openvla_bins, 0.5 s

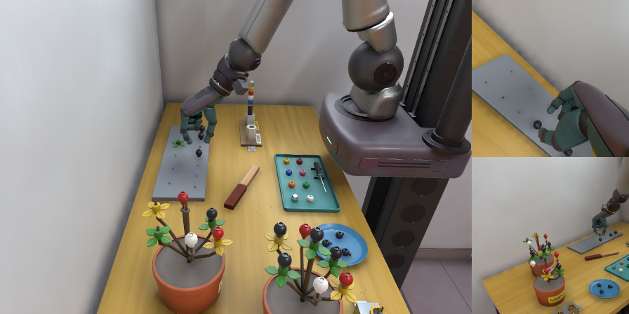R -95 -46 905, -3 84 54, -98 7 -17, 15, tips 15 26 125, 15 68 125, 6 43 74, -10 40 66, -21 39 60. Camera 522, 3 -84 -54

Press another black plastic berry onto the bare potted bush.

128 142 137 128 128 128 40 128 128 128 128 128 128 128 128 128 128 128 128 128 128 128
